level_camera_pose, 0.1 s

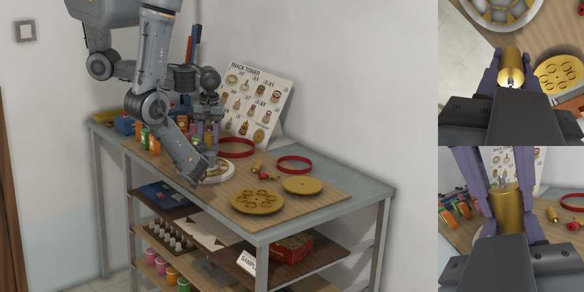R -27 775 1877, 26 0 97, 97 0 -26, 39. L -28 741 1871, 0 100 0, 97 0 -26, 39. Base. Camera 935, 0 38 92, 100 -1 0
R493694719526500597597500474039 L493685718500600500597500474039 B500500500

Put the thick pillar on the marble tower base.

R493694719526500597597500474057 L493685718500600500597500475033
